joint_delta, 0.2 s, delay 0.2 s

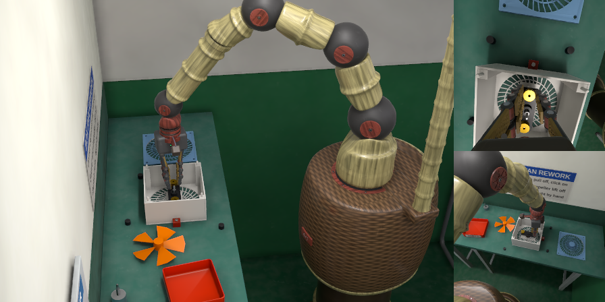R joints 36 24 36 86 1 34 58, 500 -335 64, 0 0 -100, -100 8 0, 22. Torso joints 250. Base. Camera 962 1227 1344, -31 -75 -59, -92 38 0

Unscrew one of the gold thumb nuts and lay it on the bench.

R500499499499499505377495 B500500500
